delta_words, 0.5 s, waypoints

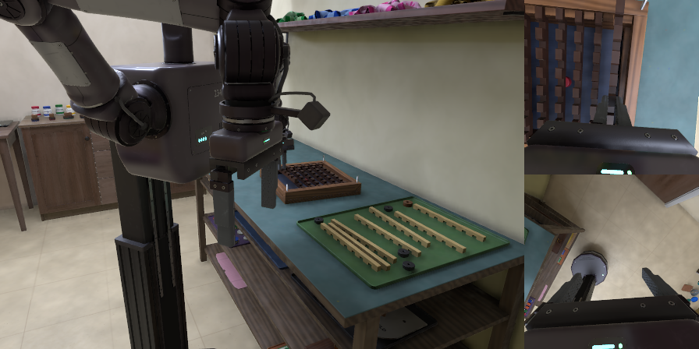R -17 218 446, 0 100 0, -44 0 -90, 110. L 87 517 1546, 6 98 -21, -95 0 -30, 12. Base. Camera 608, 0 34 94, 100 0 0

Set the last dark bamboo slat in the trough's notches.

R right 1 down 1 near 1 tipaway 0 L down 13 near 1 tipaway 0 close 12 B500500500
